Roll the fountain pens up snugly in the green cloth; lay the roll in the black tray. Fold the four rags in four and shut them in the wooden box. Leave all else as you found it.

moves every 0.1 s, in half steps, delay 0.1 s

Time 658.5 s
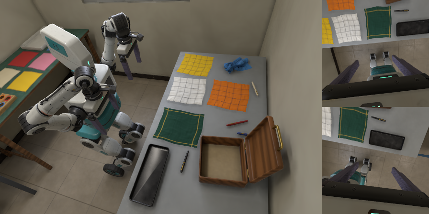C551 R421674372500600500476500403128e357640353 L444666447500600500476500403128e411635504

hold
B504500500
B515500500
B529500500
B542500500
B552500500
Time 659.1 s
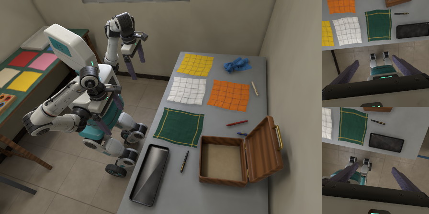C551 R429674370500600500476500403128e363640352 L452666445500600500476500403128e417635502

B558500500
B559500500
B557500501
B552500501
B543500500
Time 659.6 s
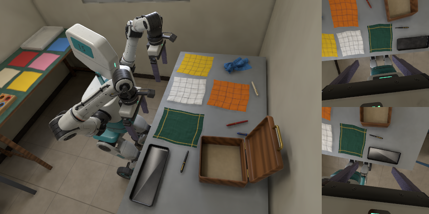C551 R461674363500600500476500403128e393640344 L483666437500600500476500403128e447635495

B531500500
B517500500
hold
hold
hold
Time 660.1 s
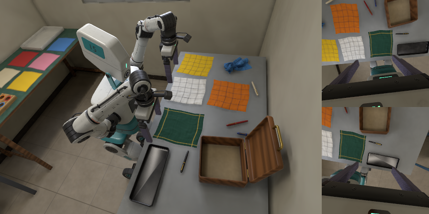C551 R472674360500600500476500403128e408640341 L495666435500600500476500403128e461635491

hold
hold
hold
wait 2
R498500498
R497502495502500498500
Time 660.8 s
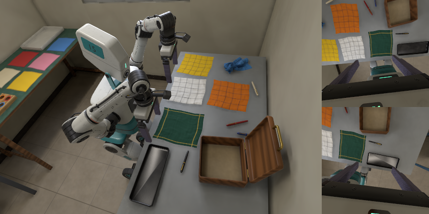C551 R472674360500600500476500403128e407640341 L494666435500600500476500403128e461635492

R496504491505500495500
R493506486508500493500e475508484
R490506481510500492500e468510485
R488508481512500490500e464516478
R488512479515500489500e461522473
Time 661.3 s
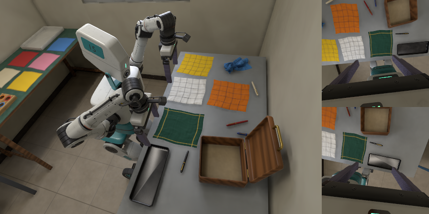C551 R470675356506600507476508403128e402642337 L494666435500600500476500403128e461635492

R488516479517498487500e455526470
R486520481519496486500e454534466
R487522483522496484500e453542463
R488526487524494483500e451550463
R491530496525492481500e453558461
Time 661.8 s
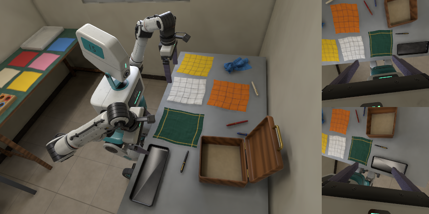C551 R466681351518595526481529406128e390651328 L494666435500600500476500403128e461635492

R495532505527490479500e455566460
R497532514531486478500e462574459
R501532523534484475500e468582460
R506530532534482475500e477590462
R508528539532480474500e491594465
